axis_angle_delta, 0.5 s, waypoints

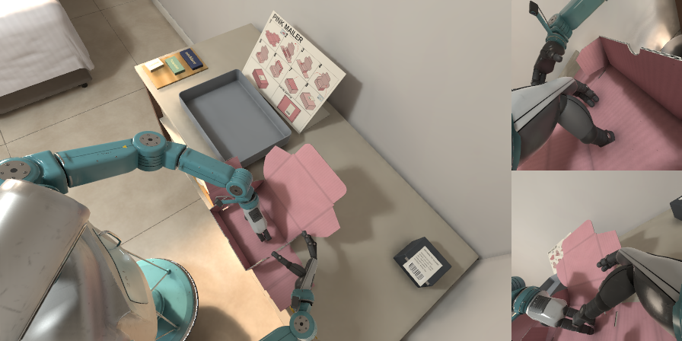R 560 -214 913, 7 98 -19, 100 -8 -1, 96, tips 15 -12 123, 21 105 124, 4 106 125. L 531 -95 817, 14 -2 -99, 7 100 -1, 66, tips 14 -6 124, 20 -88 125, 4 -86 125. Base. Camera 304 -245 1767, 34 31 -89, 79 -60 9

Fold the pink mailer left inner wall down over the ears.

right position: 0.1 0.5 0.1; rotation: 0.96 -0.26 -0.11 1.1; thumb: 0.0 0.0 0.1; index: 0.0 0.1 0.0; middle: 0.0 0.1 0.0
left position: 0.1 0.3 -1.3; rotation: 0.98 0.19 0.04 0.7; gripper: 5.1; thumb: 0.1 -0.4 0.1; index: 0.1 0.3 0.1; middle: 0.0 0.0 0.0
base: 0.0 0.0 0.0
